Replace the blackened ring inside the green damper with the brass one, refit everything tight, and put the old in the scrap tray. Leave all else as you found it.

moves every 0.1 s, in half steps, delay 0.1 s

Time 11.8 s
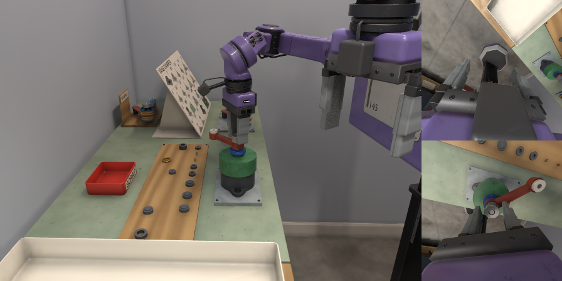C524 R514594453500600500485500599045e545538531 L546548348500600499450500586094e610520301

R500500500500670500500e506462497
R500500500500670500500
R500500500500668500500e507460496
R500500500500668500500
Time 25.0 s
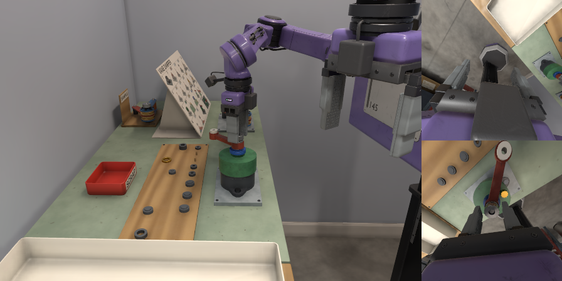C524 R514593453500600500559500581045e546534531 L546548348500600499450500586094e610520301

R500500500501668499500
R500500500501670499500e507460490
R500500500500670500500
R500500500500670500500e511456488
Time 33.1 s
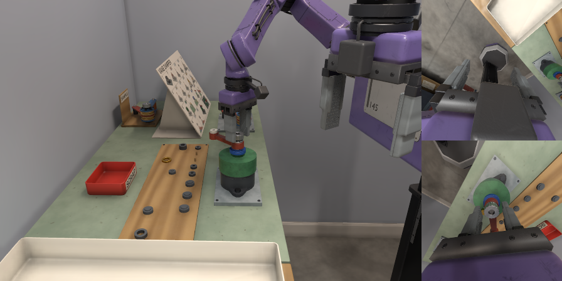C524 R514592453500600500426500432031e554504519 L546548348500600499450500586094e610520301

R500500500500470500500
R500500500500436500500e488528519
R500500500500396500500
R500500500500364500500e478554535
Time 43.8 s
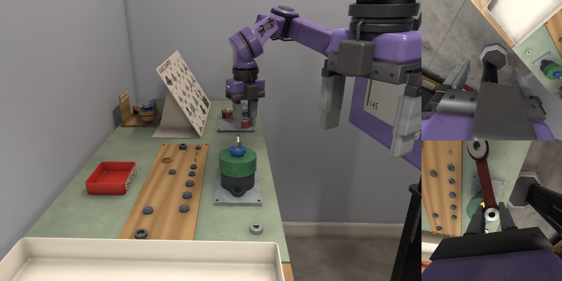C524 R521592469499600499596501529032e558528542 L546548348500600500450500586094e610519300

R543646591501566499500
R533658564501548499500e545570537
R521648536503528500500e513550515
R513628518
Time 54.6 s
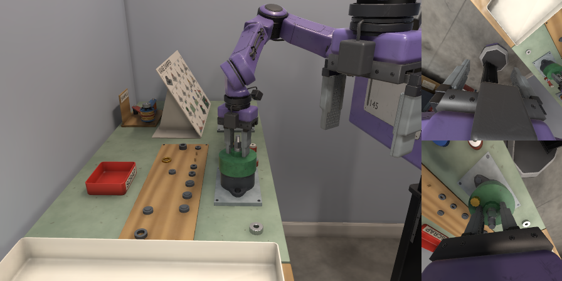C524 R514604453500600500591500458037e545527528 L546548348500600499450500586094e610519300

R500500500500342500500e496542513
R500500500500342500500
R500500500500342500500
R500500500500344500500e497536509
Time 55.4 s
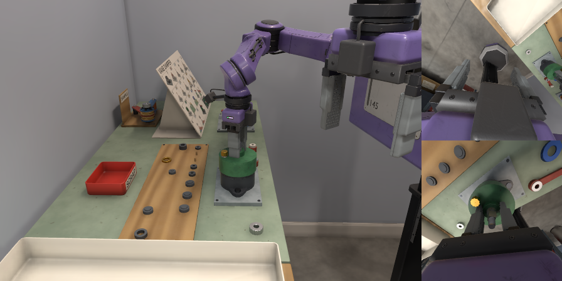C524 R514604453500600500526500597037e544539531 L546548348500600499450500586094e610519300

R500500500500342500500
R500500500499342499500e500536506
R500500500499342499500
R500500500499346499500
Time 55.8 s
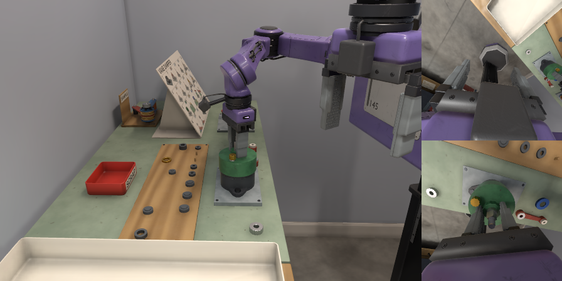C524 R514604453500600500446500584037e544544531 L546548348500600499450500586094e610519300

R500500500499362499500e502528504
R500500500499384499500
R500500500499422499500
hold
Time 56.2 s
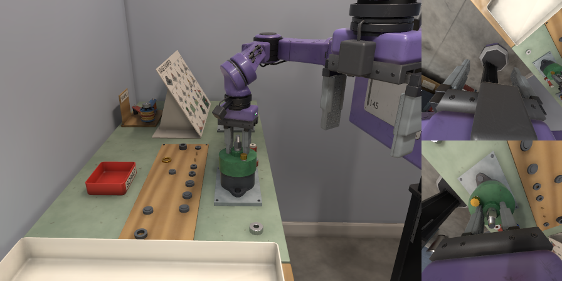C524 R514604453500600500404500528037e544548531 L546548347500600500450500586094e610520300

hold
hold
R500500500500498500500
hold
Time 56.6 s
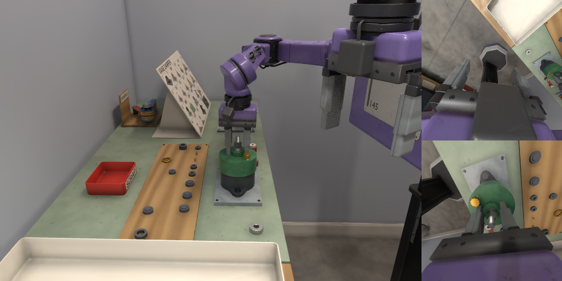C524 R514604453500600500401500515037e544548531 L546548348500600500450500586094e610519301

hold
R500500500500500500513
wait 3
R501496501
R501482501
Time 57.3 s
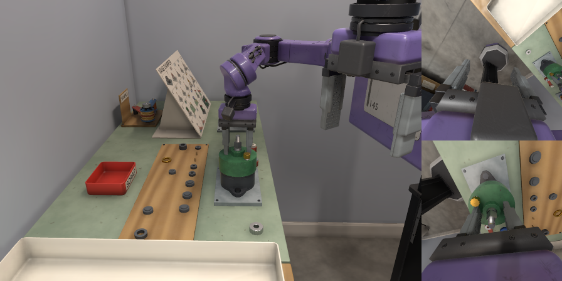C524 R514604453500600500401500515050e544548531 L546548348500600499450500586094e610519301

R501468501500504500500
R500468500500528500500e500484500
R500478500500560500500e500484500
R500490500500602500500e500476497
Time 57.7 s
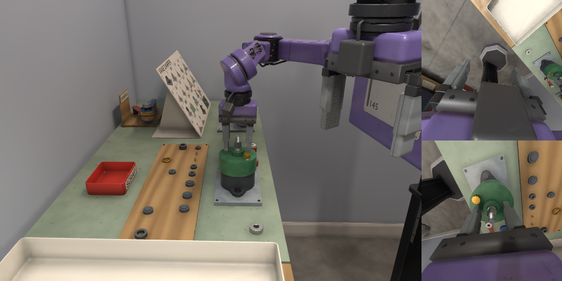C524 R514600453500600500402500521050e544546532 L546548348500600499450500586094e610519300

R500498500500634500500e500474497
R500500500500654500500
R500500500500662500500
R500500500500666500500e501464496
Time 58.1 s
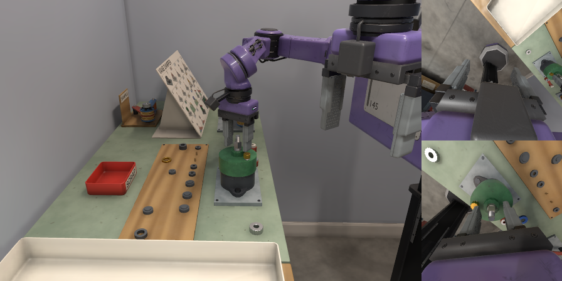C524 R514599453500600500436500577050e545541531 L546548348500600499450500586094e610519300

R500500500500666500500
R500500500500666500500
R500500500500666500500e504462496
R500498500500666500500
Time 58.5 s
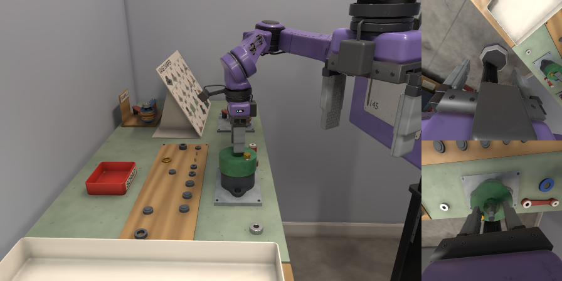C524 R514599453500600500518500598050e545535531 L546548348500600499450500586094e610519300

R500498500500668500500e504464493
R500498500500668500500
R500500500500668500500e505462491
R501500501500666500500
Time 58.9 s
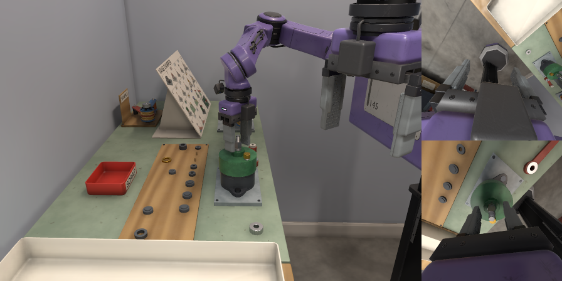C524 R514599453500600500581500558050e545531530 L546548348500600499450500586094e610519300

R503500500500666500500e507460487
R501500501500666500500
R500500500500668500500e508456486
R500500500500668500500
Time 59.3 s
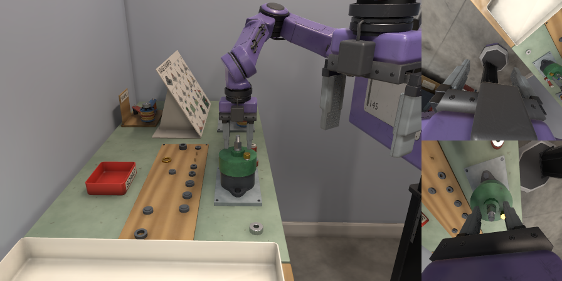C524 R514599453500600500597500475050e547524528 L546548348500600499450500586094e610519300

R500498500500668500500e509454479
R500498500500666500500
R500498500500666500500e512450476
R500500500500666500500
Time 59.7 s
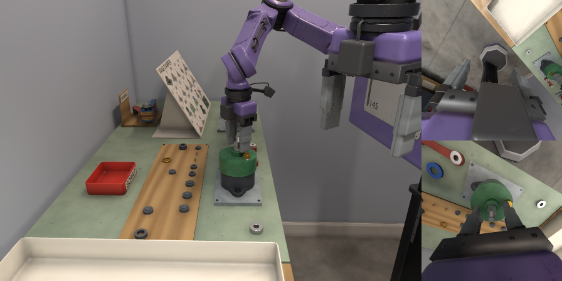C524 R514599453500600500533500406050e548515524 L546548348500600499450500586094e610519300

R500500500500668500500e516446468
R500500500500668500500
R499498501500664500500e522444460
R499498501500648500500
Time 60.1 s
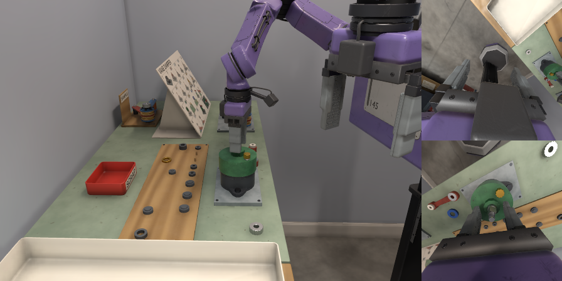C524 R514599453500600500458500409050e550509520 L546548348500600499450500586094e610519300

R500502500500624500500e516458466
R501518501500582500500
R501532501500546500500
R501532501
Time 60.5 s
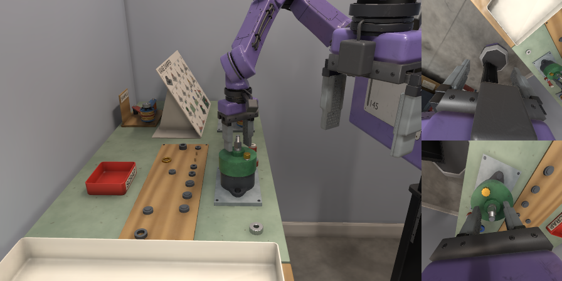C524 R514600453500600500408500461050e552502513 L546548347500600499450500586094e610519300

hold
hold
R500502500
hold
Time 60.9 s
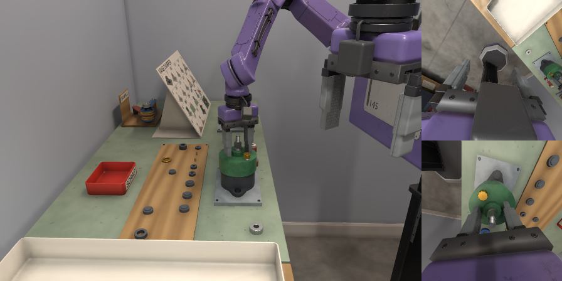C524 R514604453500600500406500466050e551502512 L546548348500600499450500586094e610519300

hold
R500500500500498500478
hold
hold
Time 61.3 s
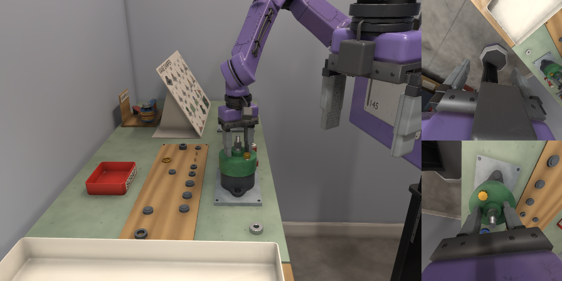C524 R514604453500600500406500465036e551502512 L546548348500600499450500586094e610519300

R503500500500500500500
R503500500500496500500
R503500500500472500500
R503500500500440500500e491524524
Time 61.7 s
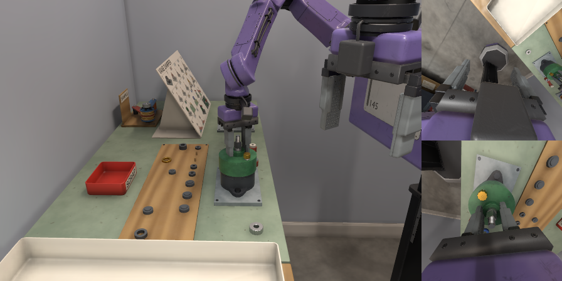C524 R514604453500600500407500463037e551502512 L546548348500600500450500586094e610519300

R503500500500398500500
R503500500500366500500e483552544
R503500500500346500500
R503498500499338499500e483562544
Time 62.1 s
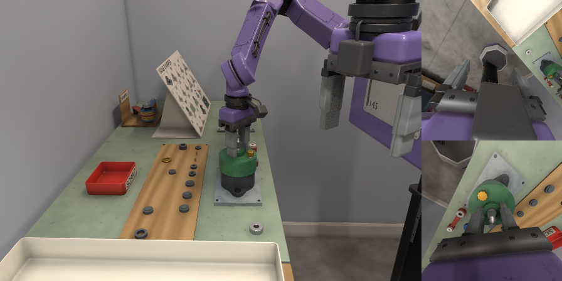C524 R514604453500600500435500424037e550506516 L546548348500600500450500586094e610519300

R503498500499334499500
R503498500499334499500e485560539
R503498500499332499500
R503498500500332500500e490556531
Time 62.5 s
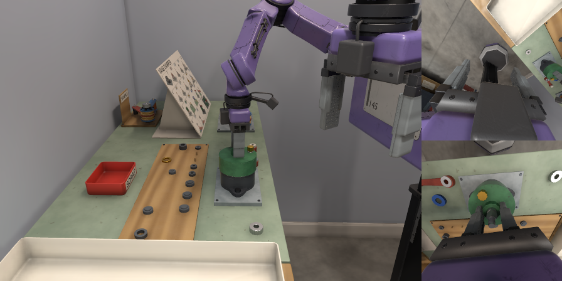C524 R514604453500600500527500404037e547517524 L546548348500600500450500586094e610519300

R503498500500332500500
R501498501500332500500e492552523
R501498501500334500500
R501500501500334500500e493548519
